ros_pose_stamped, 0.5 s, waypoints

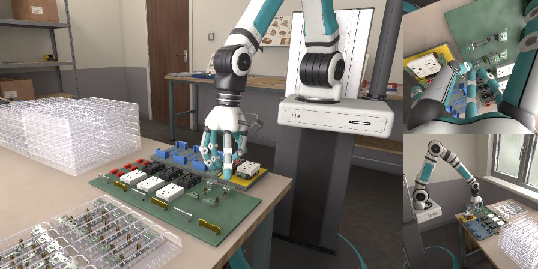R 491 -174 824, 13 -2 -99, 16 -99 4, 10, tips 0 -9 147, 111 -36 129, 13 18 147, -3 8 147, -117 -38 125. Base. Camera 1071 61 1103, -85 -43 -30, -45 89 0
pose: {position: {x: 0.4913, y: -0.1742, z: 0.8244}, orientation: {x: 0.994, y: 0.081, z: 0.064, w: 0.017}}
gripper: {position: 0.0104}
thumb: {thumb_x: 0.0000, thumb_y: -0.0095, thumb_z: 0.1467}
index: {index_x: 0.1114, index_y: -0.0365, index_z: 0.1293}
middle: {middle_x: 0.0126, middle_y: 0.0178, middle_z: 0.1467}
ring: {ring_x: -0.0033, ring_y: 0.0076, ring_z: 0.1472}
little: {little_x: -0.1170, little_y: -0.0378, little_z: 0.1248}
base: {forward: 0.0000, left: 0.0000, turn_left: 0.000}

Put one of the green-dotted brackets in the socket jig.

pose: {position: {x: 0.3834, y: -0.2482, z: 0.8195}, orientation: {x: 0.995, y: 0.078, z: 0.061, w: 0.015}}
gripper: {position: 0.0000}
thumb: {thumb_x: 0.0000, thumb_y: -0.0009, thumb_z: 0.1417}
index: {index_x: 0.1115, index_y: -0.0366, index_z: 0.1292}
middle: {middle_x: 0.0122, middle_y: 0.0179, middle_z: 0.1462}
ring: {ring_x: 0.0018, ring_y: -0.0042, ring_z: 0.1397}
little: {little_x: -0.1173, little_y: -0.0378, little_z: 0.1248}
base: {forward: 0.0001, left: 0.0000, turn_left: 0.000}
